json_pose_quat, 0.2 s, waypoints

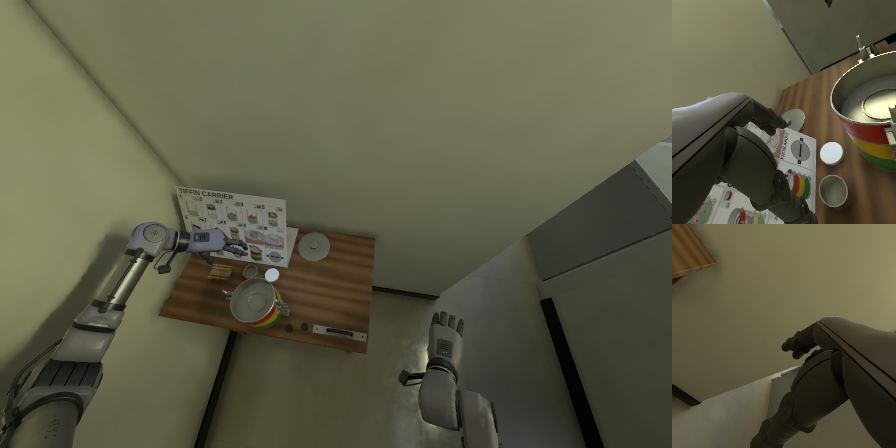R 362 -267 156, 25 -40 -88, 96 2 27, 96, tips 15 -12 123, 26 105 124, 5 106 125, -16 106 122, -40 102 103. L 460 433 193, 8 -13 -99, -48 87 -16, 96, tips 15 12 123, 26 -103 125, 5 -106 126, -11 -40 66, -27 -37 60. Base. Head 12 58. Camera 228 14 886, 53 11 -84, 21 -98 0
{"right": {"position": [0.362, -0.267, 0.156], "rotation": [0.241, 0.699, 0.671, -0.049], "gripper": 0.096, "thumb": [0.015, -0.012, 0.123], "index": [0.026, 0.105, 0.124], "middle": [0.005, 0.106, 0.125], "ring": [-0.016, 0.106, 0.122], "little": [-0.040, 0.102, 0.103]}, "left": {"position": [0.460, 0.433, 0.193], "rotation": [0.022, -0.248, 0.965, -0.075], "gripper": 0.096, "thumb": [0.015, 0.012, 0.123], "index": [0.026, -0.103, 0.125], "middle": [0.005, -0.106, 0.126], "ring": [-0.011, -0.040, 0.066], "little": [-0.027, -0.037, 0.060]}, "base": [0.000, 0.000, 0.000], "head": [0.206, 1.004]}

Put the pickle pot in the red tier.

{"left": {"position": [0.465, 0.426, 0.136], "rotation": [0.012, -0.182, 0.982, -0.042], "gripper": 0.077, "thumb": [0.015, -0.004, 0.124], "index": [0.024, -0.093, 0.125], "middle": [0.005, -0.095, 0.125]}}
